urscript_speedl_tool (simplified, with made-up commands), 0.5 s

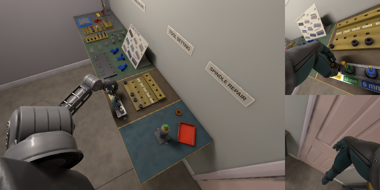R 345 298 -346, 0 100 0, 89 0 45, 96, tips 15 -12 123, 21 106 124, 4 106 125, -13 107 122. L -198 717 514, 0 100 -1, -45 -1 -89, 28, tips 15 -25 124, 24 -68 125, 7 -68 125, -10 -40 66. Base. Head 63 56. Camera 783, 0 83 56, 100 0 0

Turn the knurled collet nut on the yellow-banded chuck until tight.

right: speedl(in_tool([0.000, 0.000, 0.000, 0.00, 0.00, 0.00]), a=5)
right: rq_move(0)
right: set_thumb([0.000, 0.000, 0.000])
right: set_index([0.000, 0.000, 0.000])
right: set_middle([0.000, 0.000, 0.000])
right: set_ring([0.000, 0.000, 0.000])
left: speedl(in_tool([-0.001, 0.000, 0.001, 0.02, 0.00, -0.68]), a=5)
left: rq_move(202)
left: set_thumb([-0.001, 0.001, 0.000])
left: set_index([0.000, 0.003, 0.000])
left: set_middle([0.000, 0.000, 0.001])
left: set_ring([0.000, 0.000, 0.000])
set_base([0.000, 0.000, 0.000])
set_head([0.00, 0.00])
